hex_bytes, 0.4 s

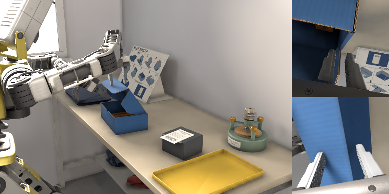R -129 402 1480, 6 100 2, 91 -6 42, 54. L -199 494 1571, 71 63 32, -40 -2 92, 18. Base. Camera 612, 0 31 95, 100 0 0

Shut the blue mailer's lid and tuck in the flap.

80080080080080080082478CA72853AA4878B8AFFD800800800
